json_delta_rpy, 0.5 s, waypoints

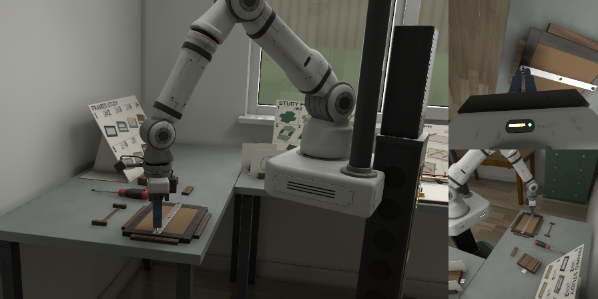R 325 447 45, 0 -1 -100, 70 -72 1, 7. Base. Camera -292 1182 450, 50 -84 -22, -85 -52 5

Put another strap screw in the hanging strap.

{"arm": {"position": {"x": -0.2, "y": -0.9, "z": -6.8}, "grip": 0.00}}
